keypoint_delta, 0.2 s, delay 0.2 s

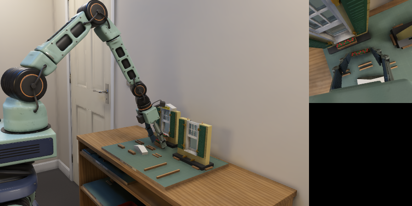R 29 410 1203, 34 92 21, 52 0 -85, 80. Base. Camera 451, 1 18 98, 100 -3 0

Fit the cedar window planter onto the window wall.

R495506497504497502504497502 B500500500
